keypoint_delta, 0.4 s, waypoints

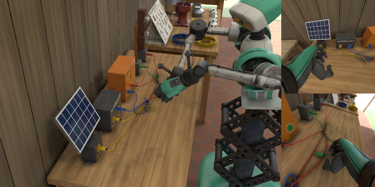R 135 960 1555, -41 91 3, 26 8 96, 15, tips 17 25 106, 17 68 107, 6 43 74, -10 40 66, -21 39 59. L 111 730 1138, -8 91 42, 98 -1 20, 15, tips 17 -26 107, 17 -68 107, 6 -43 74, -10 -40 66, -21 -39 60. Base. Camera 1807, 0 53 85, 100 0 0

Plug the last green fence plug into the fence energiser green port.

R474526517495494475493500484t500500500i500500500m500501500r500499500l500499500 L500500500495500499504500501t500500500i500500500r500499500l500500500 B500500500
